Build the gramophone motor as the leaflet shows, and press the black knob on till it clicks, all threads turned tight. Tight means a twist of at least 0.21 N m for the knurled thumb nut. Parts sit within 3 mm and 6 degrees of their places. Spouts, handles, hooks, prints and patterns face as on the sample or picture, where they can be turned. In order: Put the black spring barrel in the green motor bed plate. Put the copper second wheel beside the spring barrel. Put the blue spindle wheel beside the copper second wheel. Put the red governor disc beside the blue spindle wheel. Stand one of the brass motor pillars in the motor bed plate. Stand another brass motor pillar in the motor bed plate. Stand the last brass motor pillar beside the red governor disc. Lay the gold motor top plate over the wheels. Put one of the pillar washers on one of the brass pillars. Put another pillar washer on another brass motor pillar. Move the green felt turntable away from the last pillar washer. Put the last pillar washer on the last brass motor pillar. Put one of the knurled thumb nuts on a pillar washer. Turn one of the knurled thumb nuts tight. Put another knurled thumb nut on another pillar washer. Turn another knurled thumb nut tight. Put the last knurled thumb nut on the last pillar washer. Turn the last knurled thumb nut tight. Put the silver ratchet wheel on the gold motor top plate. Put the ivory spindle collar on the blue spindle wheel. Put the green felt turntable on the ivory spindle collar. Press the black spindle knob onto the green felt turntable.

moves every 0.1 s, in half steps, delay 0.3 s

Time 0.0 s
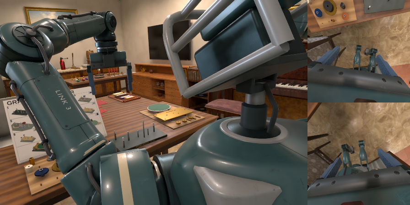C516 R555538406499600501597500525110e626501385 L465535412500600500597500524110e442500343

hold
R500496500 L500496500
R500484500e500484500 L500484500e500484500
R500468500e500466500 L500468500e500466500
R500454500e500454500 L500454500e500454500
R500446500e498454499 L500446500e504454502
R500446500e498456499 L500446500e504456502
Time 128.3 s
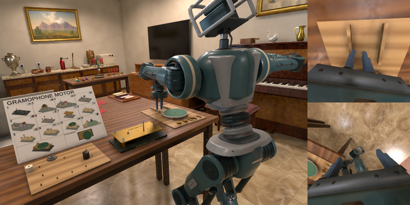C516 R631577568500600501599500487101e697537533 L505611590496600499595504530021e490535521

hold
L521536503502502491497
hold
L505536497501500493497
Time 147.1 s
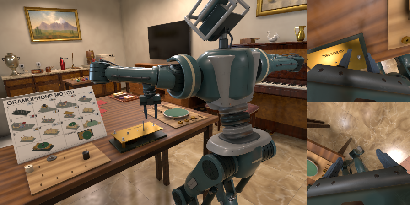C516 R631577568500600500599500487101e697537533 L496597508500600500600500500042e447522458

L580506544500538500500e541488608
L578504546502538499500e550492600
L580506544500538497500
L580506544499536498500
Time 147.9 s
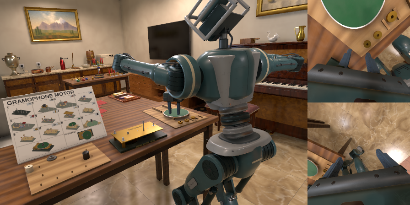C516 R631577568500600500599500487101e697537533 L530599527500600499585500447042e466520501

L577508544500538500500e574508556
L572512540502536499500
L559520533502530499500
L532528518
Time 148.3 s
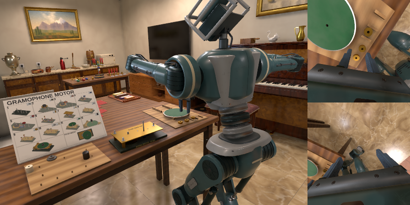C516 R631577568500600500599500487101e697537533 L546601536500600499567500426042e481523515

L513528507
hold
hold
hold
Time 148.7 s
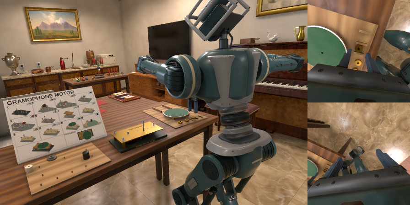C516 R631577568500600500599500487101e697537533 L557605542500600499554499416042e489527520

L497508500
L497518500
L497526500
L497528500
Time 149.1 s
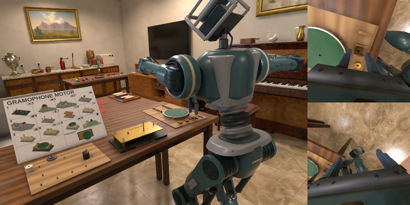C516 R631577568500600500599500487101e697537533 L557607542500600500554500416042e489527520

L499528498
L499524498
L500512500
L500504500
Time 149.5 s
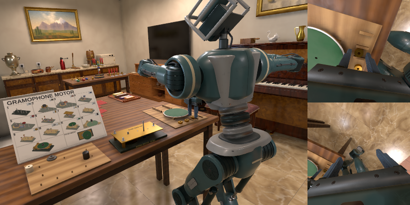C516 R631577568500600500599500487101e697537533 L556613542500600500554500416042e489531520

hold
L500500500500502500496
hold
L500500500500500500496
hold
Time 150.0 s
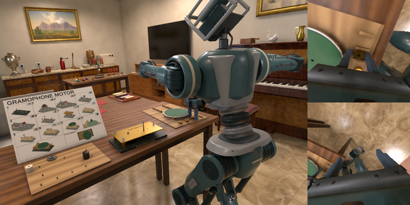C516 R631577568500600500599500487101e697537533 L556614542500600500554500416042e489532520

L500500500500500500496
hold
L500500500500500500496
hold
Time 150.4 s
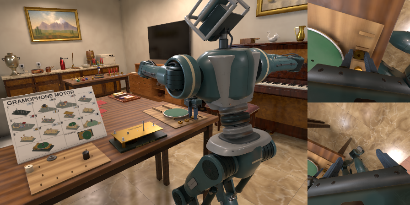C516 R631577568500600500599500487101e697537533 L556614542500600500554500416031e489532520

L500500500500500500496
hold
L500500500500500500496
L500500500500500500505
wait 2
L500484500
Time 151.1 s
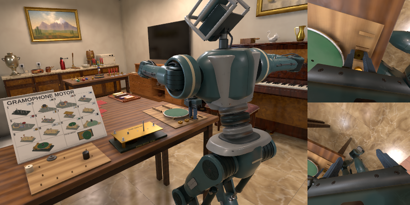C516 R631577568500600500599500487101e697537533 L556614542500600500553500416026e489532520

L496466498500496500500
L479448496500482500500e479458486
L458440492500466500500e459456473
L432454484500444500500e440462458
L412476477500428500500
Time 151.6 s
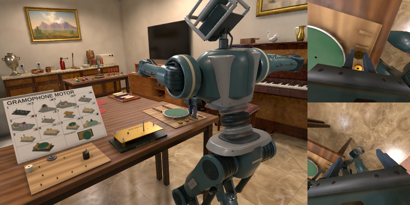C516 R631577568500600500599500487101e697538533 L555608541500600500558500418026e487527519

L402488478498420501500
L402490478498420501500
L402492478498420501500
L402492475500420500500
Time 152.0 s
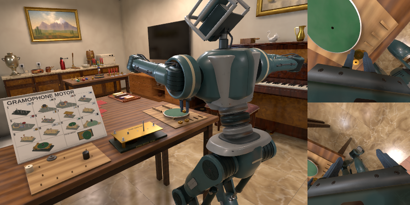C516 R631577568500600500599500487101e697538533 L538601537500600500589500454026e473522508

L402492472500418500500e441490414
L407492471500418500500e448492414
L411492467498418501500e455494413
L414492461498418501500e462496408
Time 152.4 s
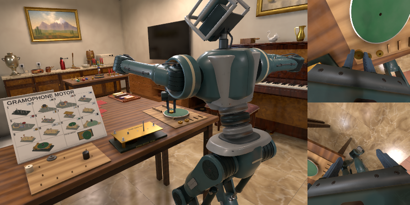C516 R631577568500600500599500487101e697538533 L517600532500600500599500511026e458520491

L419492454500418500500
L424490450500420500500
L429490444498420501500
L433492440498420501500
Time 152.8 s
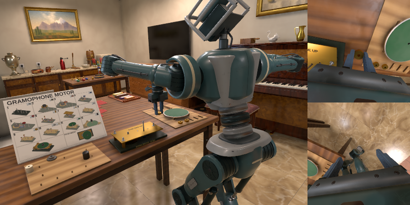C516 R631577568500600500599500487101e697538533 L499598524500600501576499565026e450520471

L437492432500418500500
L439492428500418500500e502522385
L447492422500418500500
L452490418498418501500
